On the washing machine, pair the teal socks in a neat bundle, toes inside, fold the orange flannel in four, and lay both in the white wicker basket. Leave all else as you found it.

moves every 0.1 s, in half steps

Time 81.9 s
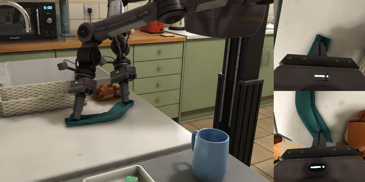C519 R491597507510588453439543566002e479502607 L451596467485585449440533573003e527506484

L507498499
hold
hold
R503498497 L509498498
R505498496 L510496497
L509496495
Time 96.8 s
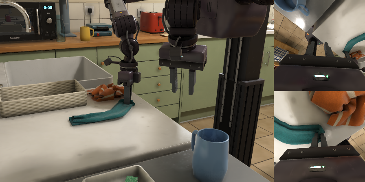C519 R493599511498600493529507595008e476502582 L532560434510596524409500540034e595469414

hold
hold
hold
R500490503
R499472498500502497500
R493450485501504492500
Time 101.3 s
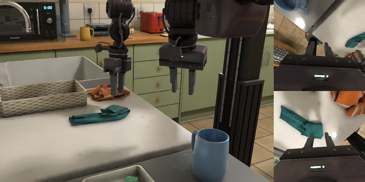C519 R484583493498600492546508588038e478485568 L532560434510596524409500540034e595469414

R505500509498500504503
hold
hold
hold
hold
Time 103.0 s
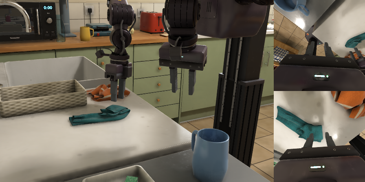C519 R484591494495599491546510588041e478488567 L532560434510596524409500540034e595469414

R500550500
R500542500
R500530503500500500500
R503518503
R503508503
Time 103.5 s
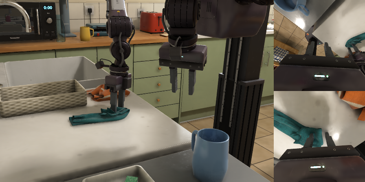C519 R484599493495599491546510588040e479494565 L532560434510596524409500540034e595469414

hold
R500504503500500500495
hold
R503504503
hold
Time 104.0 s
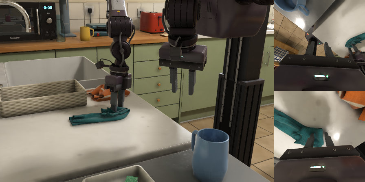C519 R484599493495599490546511588036e479494565 L532560434511596524409500540034e595469414

R502506506502500499495
hold
R502504506502500499495
hold
R502506506503500500495
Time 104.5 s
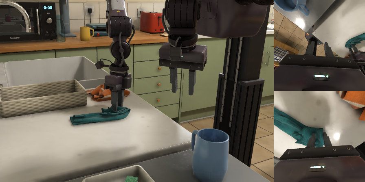C519 R483599493495599490546512588022e479494565 L532560434510596524409500540034e595469414

hold
R504506507502500499495
hold
R504506507502498499495
hold
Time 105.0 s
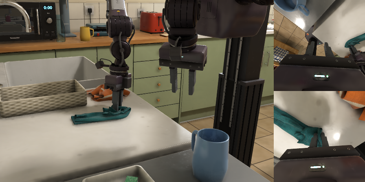C519 R484599493495599489545512588013e479494565 L532560434510596524409500540034e595469414

R504506507503500500496
hold
R502508506502500499497
hold
R501506507502500499497
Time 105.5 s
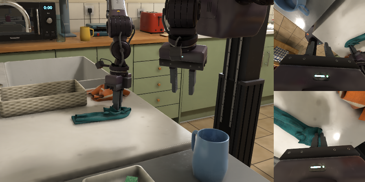C519 R484599493495599490545511588007e479494565 L532560434510596524409500540034e595469414

hold
R502508506
hold
hold
R498490504502502499505
R493468501502506496500
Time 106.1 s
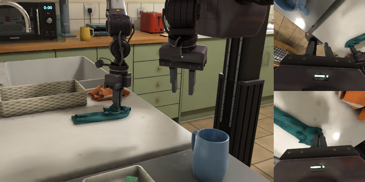C519 R483597493496599490547511588005e479494565 L532561434511596524409500540034e595469414

R482444491499512493500
R473430483498518488500
R464432476499524483500
R457444471499528480500
R453462469495530481500
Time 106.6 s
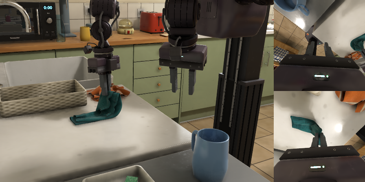C519 R473581486508599488565504576006e479489565 L532560434510596524409500540034e595469414

R452478467491530484500
R452496467488530486500
R452510467487532490500
R453528469484532493500
R454538470483530496500
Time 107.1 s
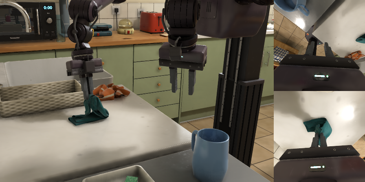C519 R461583477513596475583503556006e480495561 L531560434510596524409500540034e595469414

R458542475485528497500
R465542480487524497500
R477536485490518501500
R487524490494512502524
R493510498
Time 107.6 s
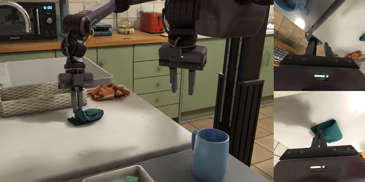C519 R452593471509593463592506538006e482504559 L531560434511596524409500540034e595469414

hold
hold
hold
hold
hold
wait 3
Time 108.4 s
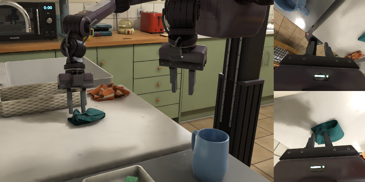C519 R452593471508593463592507538030e482504559 L532560434511596524409500540034e595469414

R504498505499500498500
hold
hold
hold
R496482501
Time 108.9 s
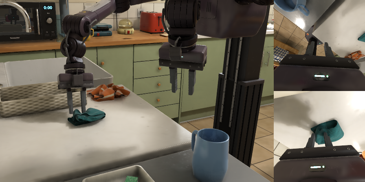C519 R452593471509592463592506538030e482504559 L531560434511596524409500540034e595469414

R491462502e498474488 L500498506
R492438515501498502500 L493502519498504501500
R495428535504496505500 L482508541497508503500
R508440566507492505500 L468514568495512507500
R525462592508488506503 L458518587494514508500
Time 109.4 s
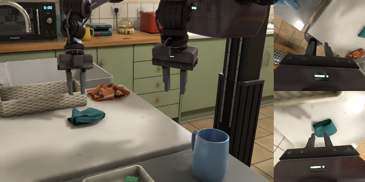C519 R452578481508594467590508542030e478494568 L526563444509597521412498547034e590469414

R534478602508488506500 L453518597495516507500e422492519
R535484604511488507500 L453518597495518507500e413492526
R535490601512488505500 L453520594494518508500e411498530
R535492598511488504504 L455520593495516507500e410502536
R535496601509486505500 L453518594495516507500e409504545
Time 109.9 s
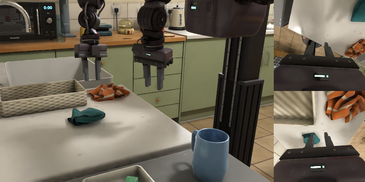C519 R461575508505597476584509553034e476489592 L513569470507599515421496561034e567468422

R534498602511486507500 L453516594495518507500e412506553
R535502604512488505500 L453516594495518507500e414508562
R534502600511488504500 L453518594495518507500e417510567
R535504598511486504500 L455520593495518507500e421514574
R535510598511486504500 L454522591492516506500e424516584
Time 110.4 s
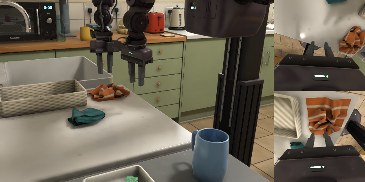C519 R470576536502599487576507564034e480487613 L500574496503600508432496574034e545470439

R535514598511488504500 L455524590492516506500e431520589
R534518597511488504500 L456524591494518505500e441520594
R534522597511488504500 L455526590494518505500
R533524592511488504500 L457526586494516505500
R528520573510490502500 L467520569497514505500
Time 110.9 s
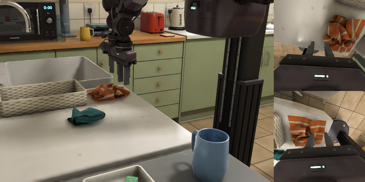C519 R479582562500600496568503573034e490488632 L487582521500600502445499584034e529475466

R522516552507492502500 L479514546498510504500
R512506524 L491506521
L498500504
R503498497
hold
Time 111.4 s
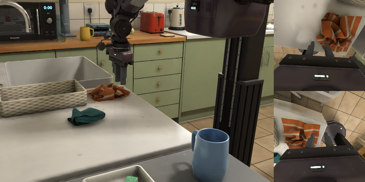C519 R481583567499600498566502575034e494489636 L485583526499600501448498585034e527478473

hold
hold
L504498499
R502500496 L505500496
hold
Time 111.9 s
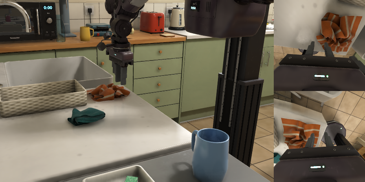C519 R481583567499600498567502575034e494490636 L485583526499600501448498585034e527478473

hold
R503498500 L504498499
hold
R502504499 L504504499
R499516498 L503516497
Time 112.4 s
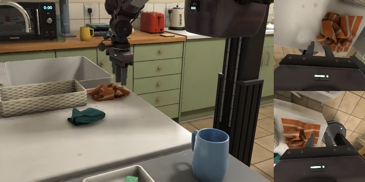C519 R481584567499600498567502575034e494490636 L485584526499600501448498585034e527478473

R494534500503500500500 L505534496
R492550496e481510477 L506550498500502500500e494542505
R492554496e485510479 L506556498e495550504
R496548498e489512483 L506550498500500500500e497544505
R502538499 L504538499
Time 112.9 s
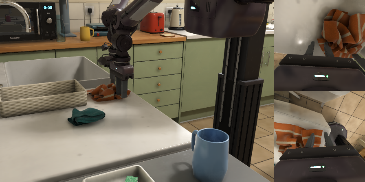C519 R478596566499600499567501575034e490492631 L486596525499600501448498585034e526488474

R502524499 L504524499
R503512500 L502512499
hold
hold
hold
R503502500500500500495 L504504499499500498495
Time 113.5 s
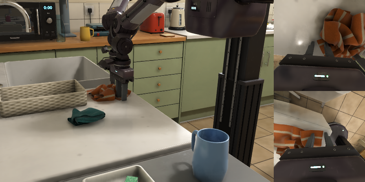C519 R478600566499600499567502575034e489494630 L486599525499600501448498585034e526490474

hold
hold
R503502500502500499495
L503504497500500500495
R504502502502500499495
